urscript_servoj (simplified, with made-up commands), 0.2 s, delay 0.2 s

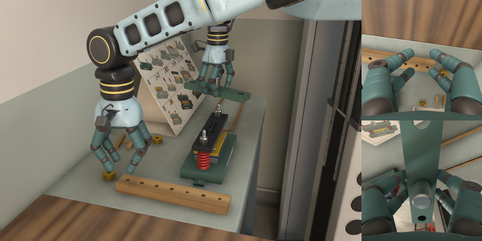R joints 64 36 -98 126 -121 85 42, 292 -72 947, -1 -1 -100, -62 -78 1, 39, tips 18 -27 130, 19 28 131, -19 28 131, -19 -28 130. L joints 79 55 -104 85 -95 66 23, 500 329 935, 0 0 -100, 99 -15 0, 24, tips 19 20 131, 19 -20 131, -19 -20 131, -19 20 131. Torso joints 834. Base. Camera 376 906 1273, 2 -92 -40, -100 -2 -1
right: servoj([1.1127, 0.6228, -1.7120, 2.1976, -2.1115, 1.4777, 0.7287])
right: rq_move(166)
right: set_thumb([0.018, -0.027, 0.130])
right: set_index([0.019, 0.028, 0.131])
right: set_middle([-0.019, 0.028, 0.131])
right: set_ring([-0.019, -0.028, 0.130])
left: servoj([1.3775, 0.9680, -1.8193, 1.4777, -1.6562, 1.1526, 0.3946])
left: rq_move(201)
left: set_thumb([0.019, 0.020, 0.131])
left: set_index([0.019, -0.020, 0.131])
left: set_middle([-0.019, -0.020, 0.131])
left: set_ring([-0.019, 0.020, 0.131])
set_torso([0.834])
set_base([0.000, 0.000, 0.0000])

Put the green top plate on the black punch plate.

right: servoj([1.1402, 0.2242, -1.5781, 1.8722, -2.0097, 1.5965, 1.1694])
right: rq_move(200)
right: set_thumb([0.018, 0.001, 0.119])
right: set_index([0.019, -0.015, 0.108])
right: set_middle([-0.019, -0.015, 0.108])
right: set_ring([-0.019, 0.015, 0.108])
left: servoj([1.3769, 0.9705, -1.8197, 1.4809, -1.6567, 1.1508, 0.3954])
left: set_middle([-0.019, -0.020, 0.130])
left: set_ring([-0.019, 0.020, 0.130])
set_base([0.000, 0.000, -0.0002])
